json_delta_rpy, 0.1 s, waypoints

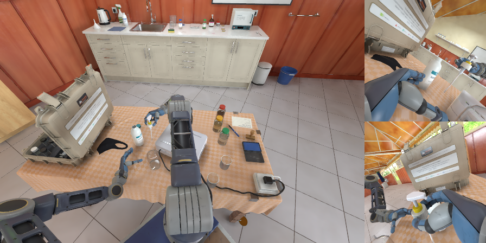R 710 -286 188, -56 76 -32, 81 59 0, 30, tips 13 18 104, 20 61 105, 5 61 105, -9 36 47. L 644 -133 85, 9 -99 -12, -100 -9 0, 81, tips 13 11 103, 18 -90 104, 4 -90 105, -11 -90 102. Camera 125 -51 829, 54 -44 -72, -63 -77 0

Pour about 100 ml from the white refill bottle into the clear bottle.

{"right": {"position": {"x": 1.0, "y": 0.3, "z": -4.8}, "rotation": {"roll": 0.0, "pitch": -0.1, "yaw": 0.3}, "grip": 0.19, "thumb": {"thumb_x": 0.2, "thumb_y": 7.8, "thumb_z": -1.3}, "index": {"index_x": -0.5, "index_y": -3.8, "index_z": -0.5}, "middle": {"middle_x": -0.4, "middle_y": -4.1, "middle_z": -0.7}, "ring": {"ring_x": 1.0, "ring_y": -1.4, "ring_z": 0.7}}, "left": {"position": {"x": 86.5, "y": 12.2, "z": 2.5}, "rotation": {"roll": 2.4, "pitch": 0.0, "yaw": 2.8}, "index": {"index_x": 0.0, "index_y": 0.0, "index_z": 0.1}, "middle": {"middle_x": -0.2, "middle_y": -0.7, "middle_z": -0.3}, "ring": {"ring_x": -0.1, "ring_y": -0.2, "ring_z": -0.1}}}
